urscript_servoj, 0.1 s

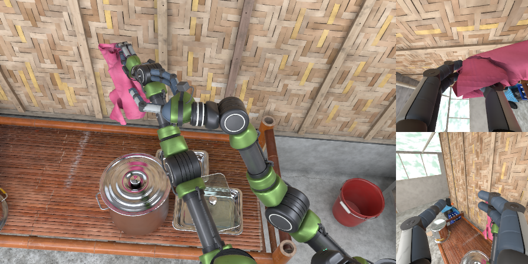R joints -59 109 36 41 -61 67, 449 496 1132, 59 81 3, 81 -59 0, 60, tips 0 -39 145, 12 38 147, -12 38 146. L joints 26 96 23 -15 -65 3, 886 660 868, 83 55 9, -3 19 -98, 0, tips 0 7 145, 12 -5 147, -12 -4 147. Torso joints 448. Camera -176 384 1783, 60 -3 -80, 4 -100 7
servoj([-1.0379, 1.9017, 0.6315, 0.7086, -1.0570, 1.1613]) # right
rq_move(134) # right
set_thumb([0.000, -0.039, 0.145]) # right
set_index([0.012, 0.038, 0.147]) # right
set_middle([-0.012, 0.038, 0.146]) # right
servoj([0.4492, 1.6764, 0.4055, -0.2532, -1.1369, 0.0542]) # left
rq_move(255) # left
set_thumb([0.000, 0.007, 0.145]) # left
set_index([0.012, -0.005, 0.147]) # left
set_middle([-0.012, -0.004, 0.147]) # left
set_torso([0.448])

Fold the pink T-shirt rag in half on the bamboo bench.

servoj([-1.0379, 1.9032, 0.6317, 0.7087, -1.0568, 1.1610]) # right
rq_move(133) # right
servoj([0.4492, 1.6778, 0.4065, -0.2527, -1.1372, 0.0541]) # left
set_thumb([0.000, -0.022, 0.126]) # left
set_index([0.012, 0.020, 0.133]) # left
set_middle([-0.012, 0.019, 0.133]) # left
